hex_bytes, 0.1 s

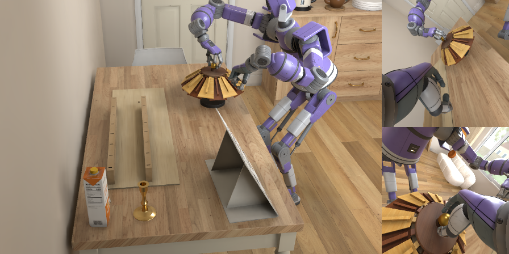R 128 922 2254, -1 100 0, 82 0 -58, 36, tips 15 21 125, 24 73 125, 6 73 125, -10 40 65. L 207 874 1859, -36 92 -16, 41 0 -91, 10, tips 17 -29 106, 18 -65 108, 6 -44 74, -10 -41 65. Base. Camera 1147, 0 50 86, 100 -1 0

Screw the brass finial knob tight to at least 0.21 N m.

7FD7FB8038068015609F1800800800800800800800800800800800800800800800800800800E69800800800800800800800800800800800800800800800
